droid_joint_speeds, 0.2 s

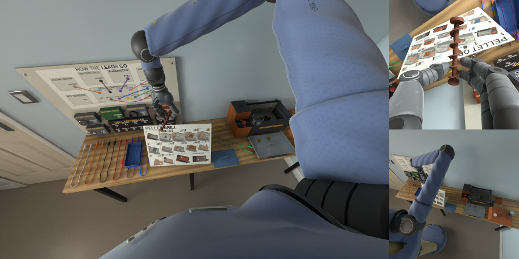R joints 113 18 -115 113 -70 14 128, 660 -3 322, -1 -7 -100, 59 81 -6, 18, tips 0 -20 176, 15 21 177, -15 20 177. Torso joints 873. Base. Head -14 52. Camera 132 -17 851, 60 -15 -79, -25 -97 0

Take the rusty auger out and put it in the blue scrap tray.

[0.00, 0.00, 0.00, -0.01, 0.00, 0.00, 0.00, 0.98, 0.000, 0.000, 0.000, 0.000, 0.000, 0.000, 0.000, 0.000, 0.000, 0.000, 0.005, 0.159, 0.08, 0.00, 0.00]
